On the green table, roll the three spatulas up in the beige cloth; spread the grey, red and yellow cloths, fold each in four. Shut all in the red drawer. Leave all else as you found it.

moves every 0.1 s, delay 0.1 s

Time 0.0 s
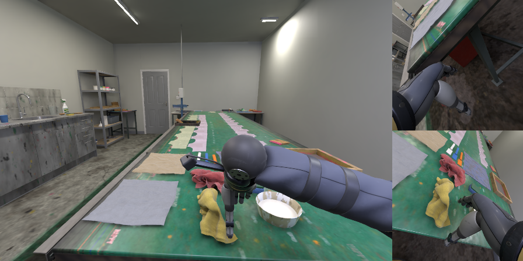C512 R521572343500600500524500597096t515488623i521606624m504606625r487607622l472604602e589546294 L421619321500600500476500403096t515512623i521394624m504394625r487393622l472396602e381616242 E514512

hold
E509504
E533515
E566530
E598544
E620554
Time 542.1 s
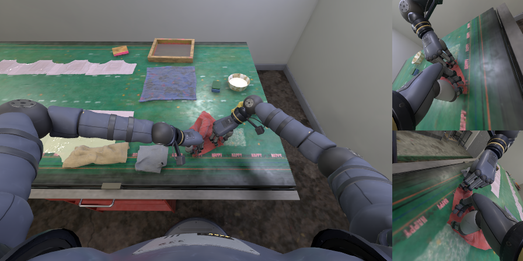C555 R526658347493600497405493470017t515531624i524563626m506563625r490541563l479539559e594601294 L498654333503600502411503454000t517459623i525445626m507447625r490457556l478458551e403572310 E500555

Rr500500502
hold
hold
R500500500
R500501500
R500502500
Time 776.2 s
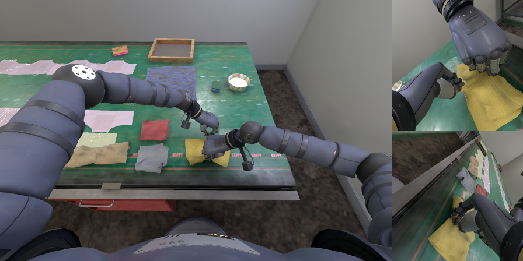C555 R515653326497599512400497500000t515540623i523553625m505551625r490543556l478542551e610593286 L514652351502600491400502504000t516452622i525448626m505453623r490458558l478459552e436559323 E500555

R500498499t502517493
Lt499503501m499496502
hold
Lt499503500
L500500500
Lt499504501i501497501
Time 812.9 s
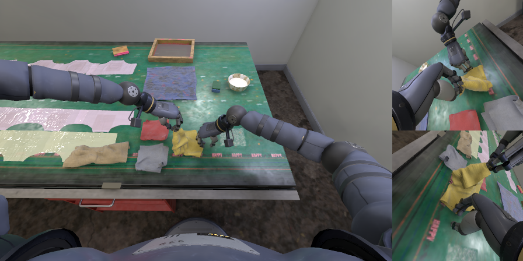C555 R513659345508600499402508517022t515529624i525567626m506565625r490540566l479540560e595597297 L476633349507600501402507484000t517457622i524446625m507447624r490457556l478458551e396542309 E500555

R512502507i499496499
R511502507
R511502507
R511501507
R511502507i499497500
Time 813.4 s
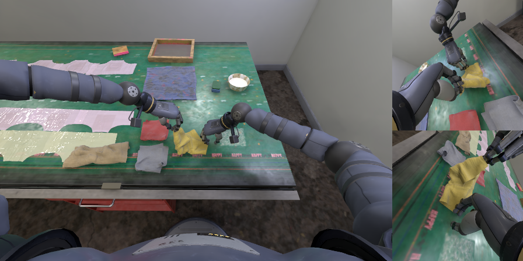C555 R518660349508600499402508517021t515529624i523565625m506565625r490540566l479540560e596596296 L476633349507600501402507484000t517457622i524446625m507447624r490457556l478458551e396542309 E500555

R510502507
R510501507i500498500
R509502506
R507502505
R505502503
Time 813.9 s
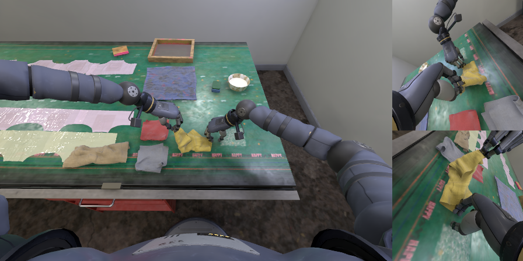C555 R522660352508600499402508518020t515529624i524564626m506565625r490540566l479540560e597595296 L476633349507600501402507484000t517457622i524446625m507447624r490457556l478458551e396542309 E500555

hold
hold
L501498497501497499500
Ri499499499 L501496493501494498500
L501494490501492497500
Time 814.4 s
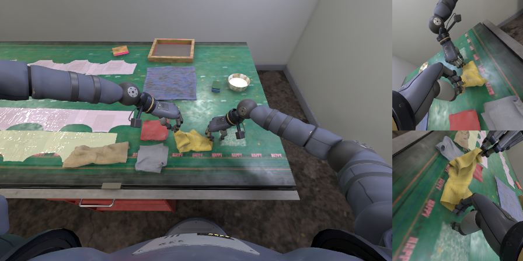C555 R523660353508600499402508518020t515529624i524564626m506565625r490540566l479540560e598595296 L477633348507600501402507482000t517457622i524446625m507447624r490457556l478458551e396541308 E500555

L501493488501491497500
L502495486501491497500
Ri500499500 L503497486501491497500
L503498490500493498500
L502499494500495499500
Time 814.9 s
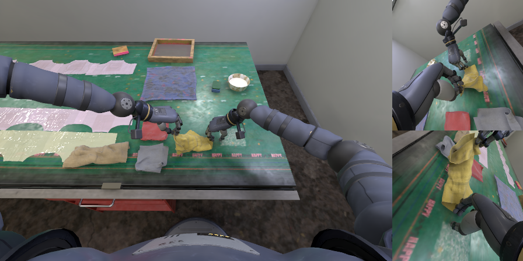C555 R523660353508600499402508518020t515529624i523564625m506565625r490540566l479540560e598595296 L477630342513599505407514466000t517457622i524446625m507447624r490457556l478458551e396533306 E500555

R501502500 L502500494501496498500
Ri500499500 L502499495501496498500e497501498
L501501493500496499500e493506497
L502502490500494499500e493508497
L504503487501492498500
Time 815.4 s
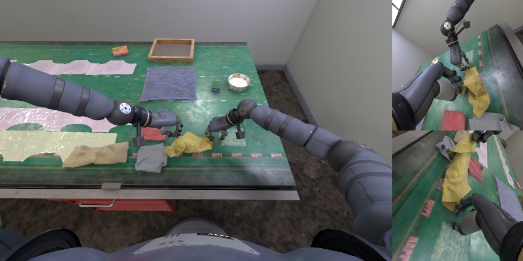C555 R523660353508600499402508518020t515529624i524564625m506565625r490540566l479540560e598595296 L478629338515599507411517458000t517457622i524446625m507447624r490457556l478458551e396531306 E500555

L506504486502491498500
L506504487501492498500
Ri500500501 L505504490501493498500e494515499
L504504492501495499500e494515499
hold
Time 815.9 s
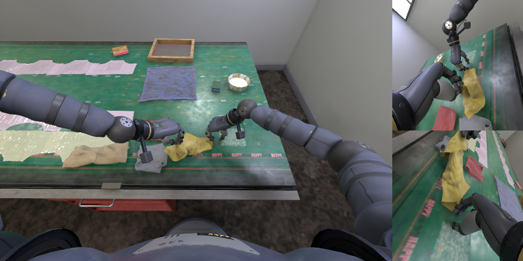C555 R523659353508600499402508518020t515529624i524564626m506565625r490540566l479540560e598595296 L481632331517598512419521445000t517457622i524446625m507447624r490457556l478458551e392538305 E500555

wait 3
R501502500
Ri500500499
hold
R502502500
R503501501
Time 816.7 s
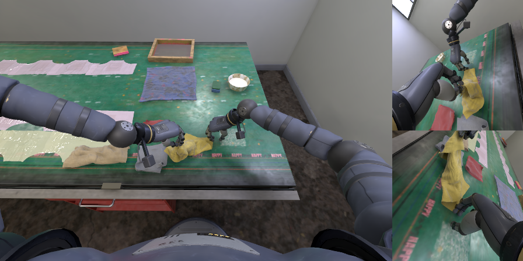C555 R523660353508600499402508518021t515529624i524564625m506565625r490540566l479540560e598595296 L481632330517598513420521444000t517457622i524446625m507447624r490457556l478458551e392539305 E500555

R505502503
R508502506i499499500
R510501507i499498500
R510502507
R510502507
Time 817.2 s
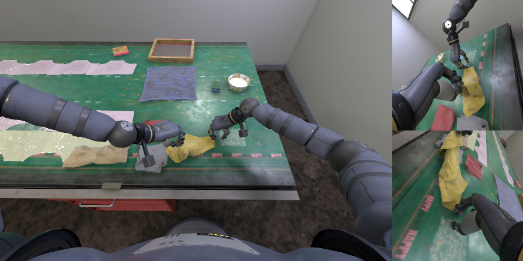C555 R527660355508600499402508518021t515529624i524566625m506565625r490540566l479540560e598595296 L481632330517598513420521444000t517457622i524446625m507447624r490457556l478458551e392539305 E500555

R510502507i499497500
R510502507
R510502508
R511502508i499496499
R511502507
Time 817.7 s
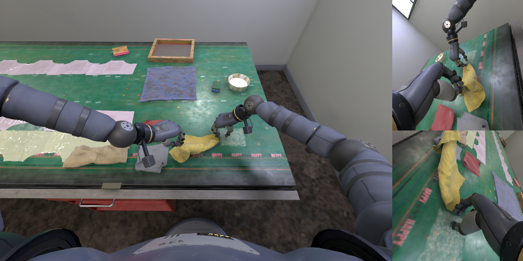C555 R531660359508600499402508518021t515529624i524565626m506565625r490540566l479540560e598594297 L481632330517598513420521444000t517457622i524446625m507447624r490457556l478458551e392539305 E500555

R511502507
R510501507
R509501507
R509501507
R509502506
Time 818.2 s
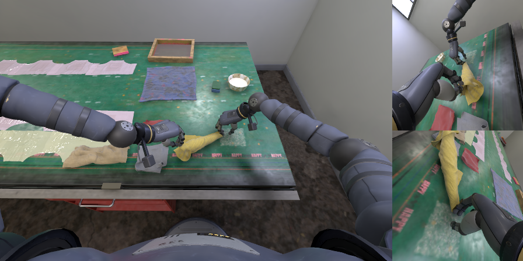C555 R536660362508600499402508518020t515529624i523563625m506565625r490540566l479540560e598593297 L481632330517598513420521444000t517457622i524446625m507447624r490457556l478458551e392539305 E500555

R507502505i500499500
R505502504
R504502503
Ri500499499
hold
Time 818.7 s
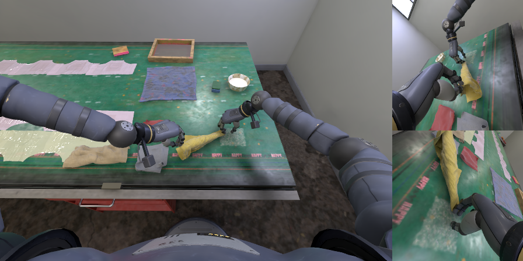C555 R538660364508600498402508518020t515529624i524564626m506565625r490540566l479540560e598593297 L481632330517598513420521444000t517457622i524446625m507447624r490457556l478458551e392539305 E500555

hold
R501497500
R501493500
R501489500
R501486500i500501501
R501486500
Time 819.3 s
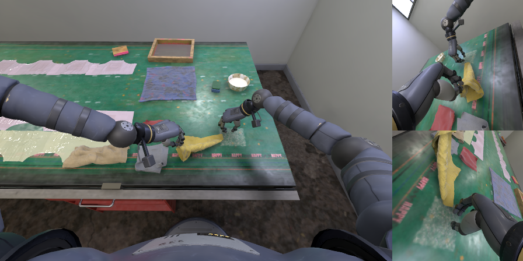C555 R539656364508600499402508518020t515529624i524563625m506565625r490540566l479540560e600591297 L481632330517598512420521444000t517457622i524446625m507447624r490457556l478458551e392539305 E500555

R501489500500501499500
hold
hold
hold
hold
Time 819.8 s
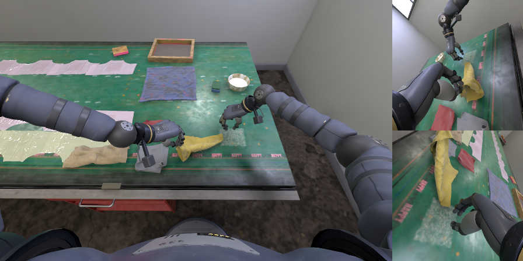C555 R539653364509600499402509519020t515529624i524564626m506565625r490540566l479540560e601590297 L481632330517598513420521444000t517457622i524446625m507447624r490457556l478458551e392539305 E500555

R502498498500500501500 L504496502500499500500
R505495497501500502500 L508492504e505497503
R508494496501501503500 L513487506500499500500e506493504
R509493494500502503500 L515484507500498500500e509492505
R510492494500502503500 L515482508500498500500e510489505
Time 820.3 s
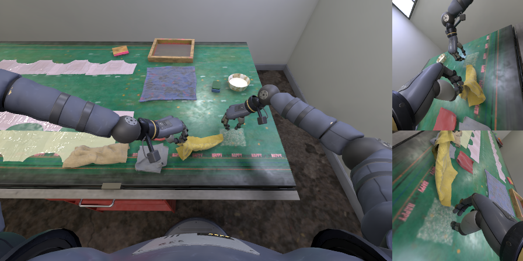C555 R542651362506600499402506520020t515529624i524564626m506565625r490540566l479540560e603590295 L485628332517598513421521443000t517457622i524446625m507447624r490457556l478458551e394537306 E500555

R510492494501501504500 L514482507499498500500e510489504
R510492493501502504500 L513481507500498500500e509490503
R510493492501502504500 L513480506500498500500e511487503
R510492492501502504500 L511480505500498500500e512483502
R510493491501502504500 L510480504500498500500
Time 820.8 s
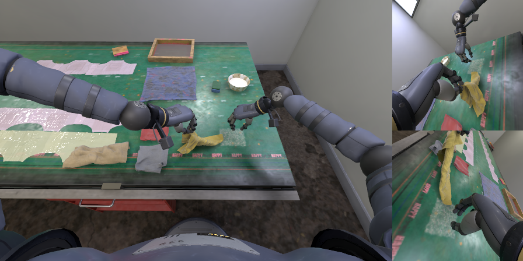C555 R547647359499600501403499523020t515529624i524564626m506565625r490540566l479540560e611589289 L493617336516598513423521440000t517457622i524446625m507447624r490457556l478458551e400531308 E500555

R510493491501502505500 L508480502500498500500
R510493491501501505500 L506480501500498500500
R511493491501501505500 L504480501500498500500
R511494490501502505500 L503480500500498500500
R511494489501502505500 L503479500501498499500
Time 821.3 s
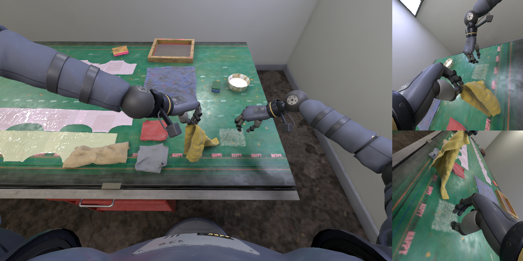C555 R553643354490599503404489526020t515529624i524564626m506565625r490540566l479540560e617587281 L497606337516598513426521437000t517457622i524446625m507447624r490457556l478458551e404520307 E500555

R511494489501502505500 L503478500501498499500e505480491
R510493489501502506500 L503478499500498499500
R511494487502502506500 L503477499500498499500
R512494486502502506500 L502477500501498499500
R511494486502502506500 L501477499501498499500
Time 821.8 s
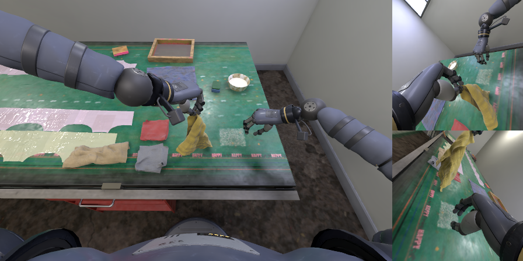C555 R558639347479598507407478530020t515529624i524564626m506565625r490540566l479540560e624585271 L498594337517597515429523434000t517457622i524446625m507447624r490457556l478458551e406509302 E500555

R511495486502502506500 L501477499501498499500
R511495486502502506500 L501477500501498499500
R509495488502502506500 L501480500501498499500
R507497491501501504500 L500485500e503487489
R504499496500501502500 L500493500e502492494
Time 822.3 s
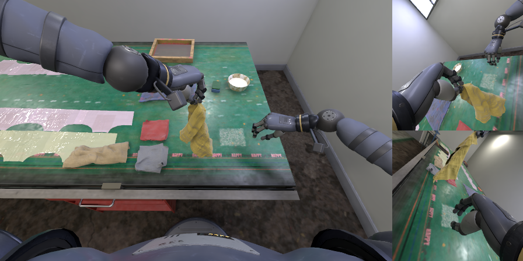C555 R563636340469594512411467532020t515529624i524564626m506565625r490540566l479540560e630581260 L499582337518597518431525432000t517457622i524446625m507447624r490457556l478458551e407500295 E500555

Le501498498
L499500501
R499500500 L499500500501500500500
hold
hold
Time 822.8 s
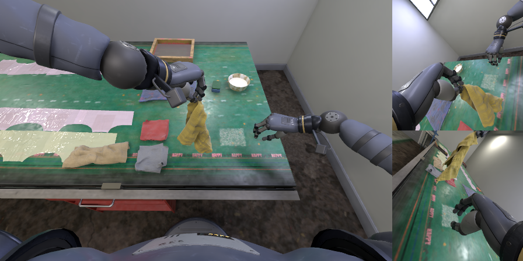C555 R564635340468594512412466532020t515529624i524564626m506565625r490540566l479540560e631580258 L499581337518597518431526432000t517457622i524446625m507447624r490457556l478458551e407498293 E500555

hold
hold
hold
hold
hold
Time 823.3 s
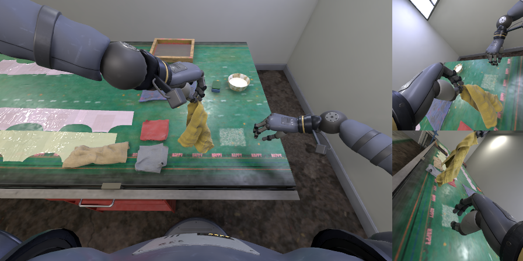C555 R564636340468594512412466532020t515529624i524564626m506565625r490540566l479540560e630580258 L499581337518597518431526432000t517457622i524446625m507447624r490457556l478458551e407498293 E500555

hold
hold
hold
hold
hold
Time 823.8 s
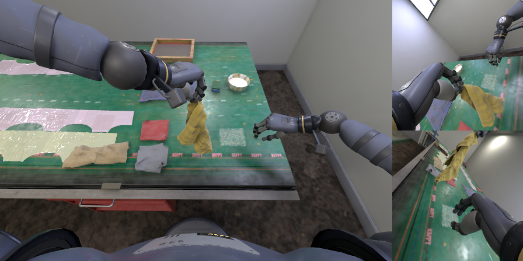C555 R564635340468594512412466532020t515529624i524564626m506565625r490540566l479540560e630580258 L499581337518597518431526432000t517457622i524446625m507447624r490457556l478458551e407498293 E500555

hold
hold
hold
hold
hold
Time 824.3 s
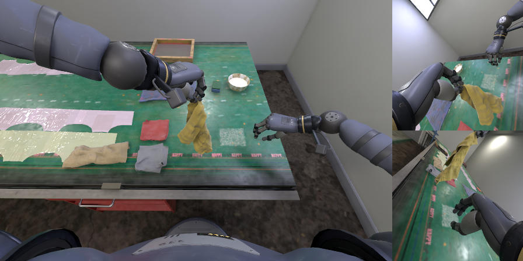C555 R564636340468594512412466532020t515529624i524564626m506565625r490540566l479540560e630580258 L499581337518597518431526432000t517457622i524446625m507447624r490457556l478458551e407498293 E500555

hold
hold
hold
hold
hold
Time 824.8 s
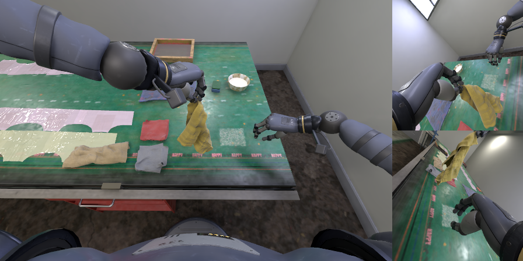C555 R564636340468594512412466532020t515529624i524564626m506565625r490540566l479540560e630580258 L499581337518597518431526432000t517457622i524446625m507447624r490457556l478458551e407498293 E500555

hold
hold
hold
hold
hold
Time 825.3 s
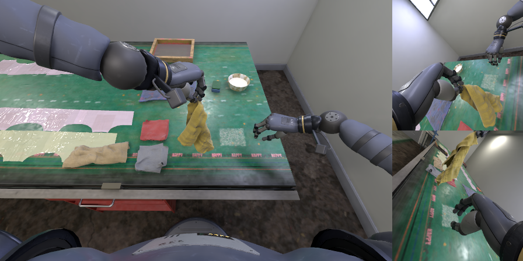C555 R564636340468594512412466532020t515529624i524564626m506565625r490540566l479540560e630580258 L499581337518597518431526432000t517457622i524446625m507447624r490457556l478458551e407498293 E500555

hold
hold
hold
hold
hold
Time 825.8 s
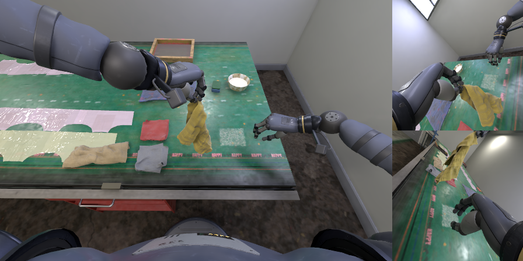C555 R564636340468594512412466532020t515529624i524564626m506565625r490540566l479540560e630580258 L499581337518597518431526432000t517457622i524446625m507447624r490457556l478458551e407498293 E500555

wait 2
L500499500500499500500
L497499498499497501500
L494498495497495502500e503491494
L491497492496493503500e502490492
L490497490495491504500e502491491
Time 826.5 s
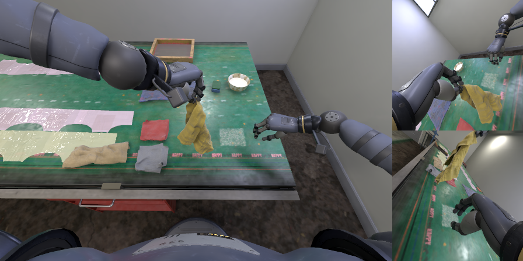C555 R564636340468594512412466532020t515529624i524564626m506565625r490540566l479540560e630580258 L497581336516597517434524429000t517457622i524446625m507447624r490457556l478458551e408497292 E500555

L489498490495490505500e501494492
L489498490495489505500e499496494
L490499489494489504500e497499497
L490500490494490503500e496501499
L490500490494490503500e496502500
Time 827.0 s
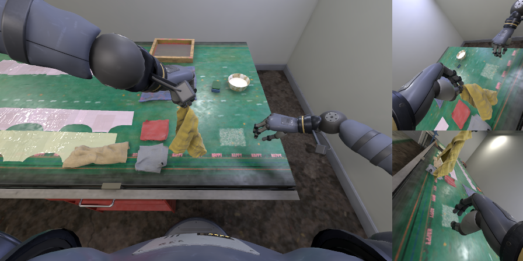C555 R564636340468594512412466532020t515529624i524564626m506565625r490540566l479540560e630580258 L491579330506599510448511415000t517457622i524446625m507447624r490457556l478458551e407494288 E500555

L490499489494490503500e500498497
L491500489493490503500i497510496e503494495
L492500489493490503500
L492501489494489503500
L491503489494489503500
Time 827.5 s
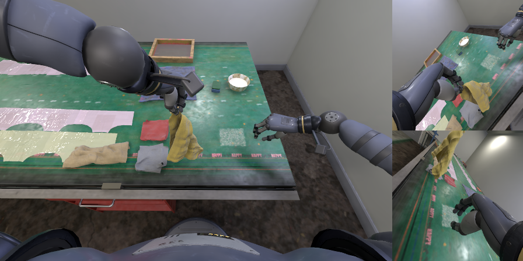C555 R564636340468594512412466532020t515529624i524564626m506565625r490540566l479540560e630580258 L486580324500600498465498406000t517457622i524445625m507447624r490457556l478458551e407493286 E500555

L491504490494490502500
L492505490493490501500
L492506489493490501500
L492506488494490501500
L494505490495491501500
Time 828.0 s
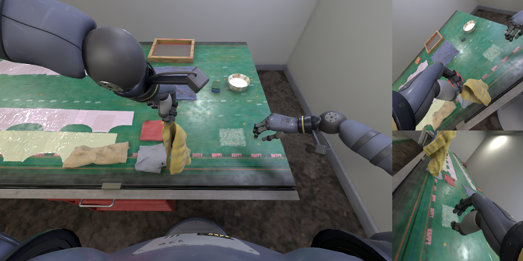C555 R564636340468594512412466532020t515529624i524564626m506565625r490540566l479540560e630580258 L481582318498599485485485402000t517457622i524445625m507447624r490457556l478458551e409491285 E500555

L496504493496494501500
L498502496497497501500
L499501499
L500500501500500500500
L500500500
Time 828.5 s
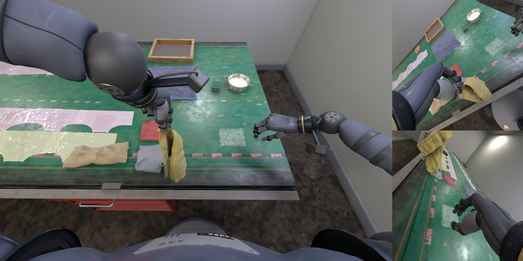C555 R564636340468594512412466532020t515529624i524564626m506565625r490540566l479540560e630580258 L479584314499598479495479402000t517457622i524445625m507447624r490457556l478458551e409491286 E500555

hold
hold
hold
hold
hold
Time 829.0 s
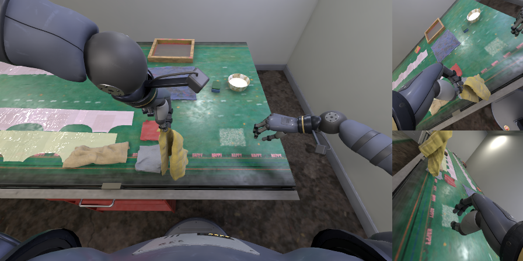C555 R564636340468594512412466532020t515529624i524564626m506565625r490540566l479540560e630580258 L479584314499598479495479402000t517457622i524445625m507447624r490457556l478458551e409491286 E500555

hold
hold
hold
hold
hold
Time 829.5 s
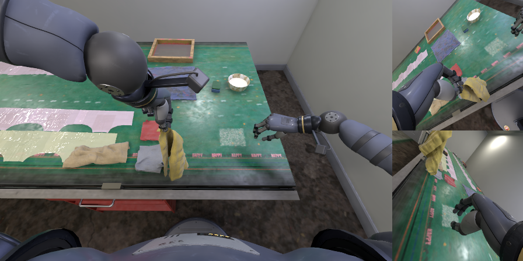C555 R564636340468594512412466532020t515529624i524564626m506565625r490540566l479540560e630580258 L479584314499598479495479402000t517457622i524445625m507447624r490457556l478458551e409491286 E500555

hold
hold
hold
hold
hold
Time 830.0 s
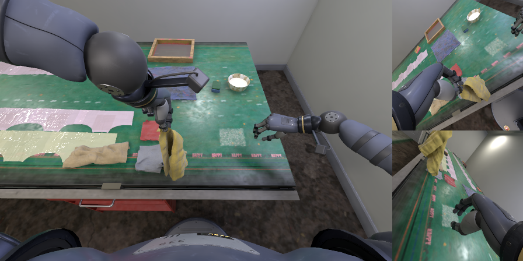C555 R564636340468594512412466532020t515529624i524564626m506565625r490540566l479540560e630580258 L479584314499598479495479402000t517457622i524445625m507447624r490457556l478458551e409491286 E500555

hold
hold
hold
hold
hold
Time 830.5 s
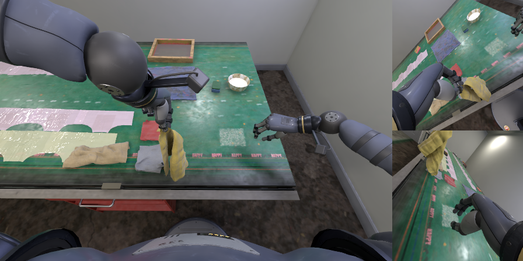C555 R564636340468594512412466532020t515529624i524564626m506565625r490540566l479540560e630580258 L479584314499598479495479402000t517457622i524445625m507447624r490457556l478458551e409491286 E500555

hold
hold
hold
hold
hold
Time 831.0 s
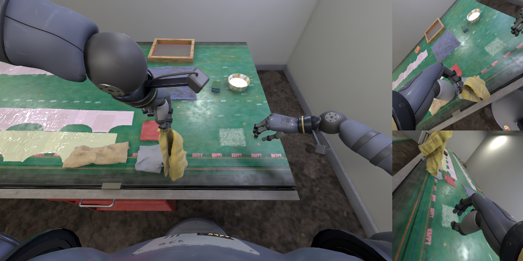C555 R564636340468594512412466532020t515529624i524564626m506565625r490540566l479540560e630580258 L479584314499598479495479402000t517457622i524445625m507447624r490457556l478458551e409491286 E500555

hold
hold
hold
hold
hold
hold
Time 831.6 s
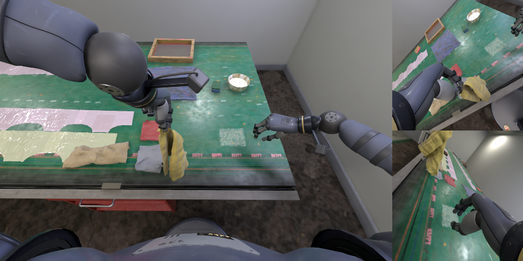C555 R564636340468594512412466532020t515529624i524564626m506565625r490540566l479540560e630580258 L479584314499598479495479402000t517457622i524445625m507447624r490457556l478458551e409491286 E500555

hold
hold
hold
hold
L501499500500502500500
L502499499500504500500
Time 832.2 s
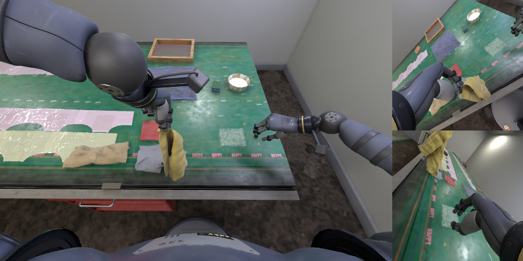C555 R564636340468594512412466532020t515529624i524564626m506565625r490540566l479540560e630580258 L479584314498598479494479402000t517457622i524445625m507447624r490457556l478458551e409491286 E500555

L502499499500506499500
L503498498500508499500e497501499
L504498498500509500500
L504499498500509500500
L504499499500509500500
